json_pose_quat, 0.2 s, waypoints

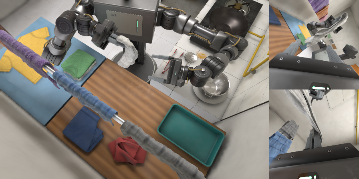R 455 87 1234, 39 91 12, -90 35 27, 4. L 463 218 1110, -7 -99 -9, -70 -2 72, 90. Base. Camera 841 224 1751, -37 -9 -93, -22 98 -1
{"right": {"position": [0.455, 0.087, 1.234], "rotation": [0.562, -0.288, 0.597, 0.495], "gripper": 0.004}, "left": {"position": [0.463, 0.218, 1.110], "rotation": [0.632, 0.677, -0.299, 0.231], "gripper": 0.090}, "base": [0.000, 0.000, 0.000]}

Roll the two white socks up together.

{"right": {"position": [0.457, 0.086, 1.237], "rotation": [0.559, -0.274, 0.598, 0.506], "gripper": 0.000}, "left": {"position": [0.460, 0.215, 1.103], "rotation": [0.664, 0.688, -0.236, 0.170]}}
